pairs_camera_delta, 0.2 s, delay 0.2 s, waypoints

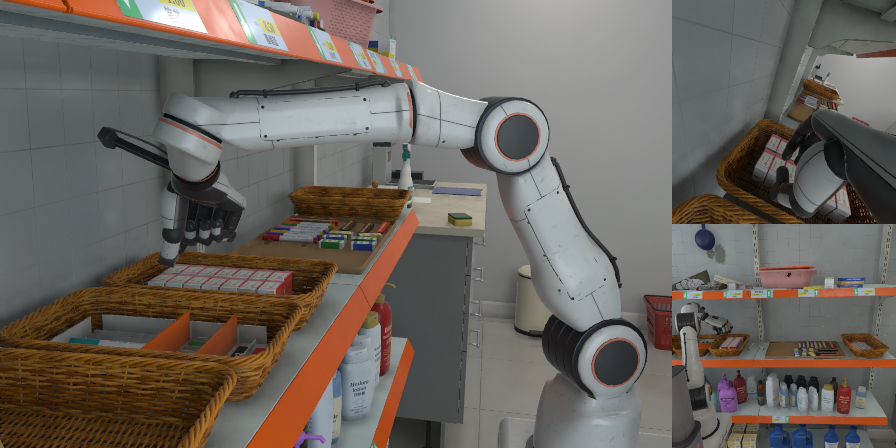R -253 55 1055, -29 88 37, 16 -34 93, 2, tips 24 49 155, 25 84 157, 9 61 104, -14 58 93, -31 57 82. Base. Camera 357, 1 -98 -19

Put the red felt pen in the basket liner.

position x=+26 y=-18 z=+99 rotation rx=-1.4 ry=-0.3 rz=+0.9 grip=+1 thumb thumb_x=+0 thumb_y=+0 thumb_z=+0 index index_x=-1 index_y=+0 index_z=+0 middle middle_x=+0 middle_y=+1 middle_z=+2 ring ring_x=+0 ring_y=-1 ring_z=+1 little little_x=+0 little_y=-1 little_z=+3
